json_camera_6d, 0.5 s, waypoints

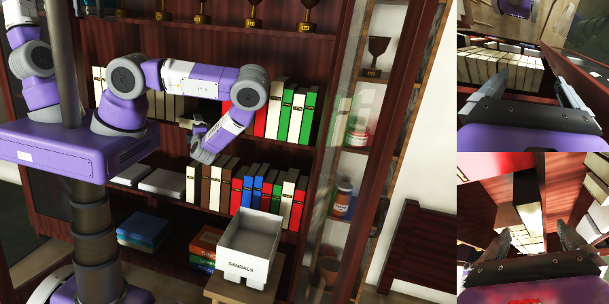R -122 -90 1231, -19 -40 90, -6 91 40, 94. L -547 -544 1251, -6 92 40, -94 -19 28, 94. Camera 1387, 6 -92 -40
{"right": {"position": [-0.122, -0.090, 1.231], "rotation": [0.980, -0.019, 0.197, -0.063, 0.915, 0.399], "gripper": 0.094}, "left": {"position": [-0.547, -0.544, 1.251], "rotation": [-0.328, 0.355, -0.875, -0.942, -0.187, 0.278], "gripper": 0.094}}

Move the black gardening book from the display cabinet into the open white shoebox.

{"right": {"position": [-0.139, -0.123, 1.305], "rotation": [0.980, -0.018, 0.198, -0.063, 0.915, 0.398], "gripper": 0.094}, "left": {"position": [-0.547, -0.544, 1.252], "rotation": [-0.329, 0.355, -0.875, -0.942, -0.187, 0.278], "gripper": 0.094}}
